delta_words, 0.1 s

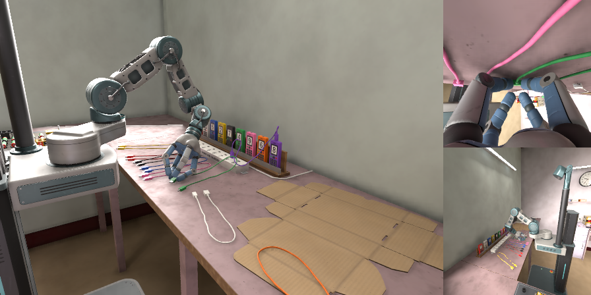R -163 391 938, -33 64 -69, 45 -54 -71, 20, tips 0 -22 156, 22 0 156, 0 17 156, -17 0 156. Base. Camera 416, 0 30 95, 100 -1 0

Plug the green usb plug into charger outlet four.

R right 1 down 3 near 1 tipaway 0 close 1t500500501i498500500m500499500r501500500
